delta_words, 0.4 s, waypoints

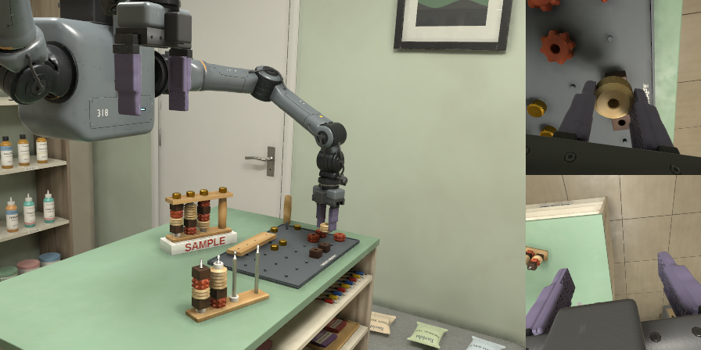R -140 48 674, 0 100 0, -43 0 -90, 94. L 220 472 1542, 1 100 0, 65 0 -76, 38. Base. Camera 563, 1 20 98, 100 -4 0

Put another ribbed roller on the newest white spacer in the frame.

R right 0 L left 81 up 30 near 116 tipaway 0 close 37 B500500500
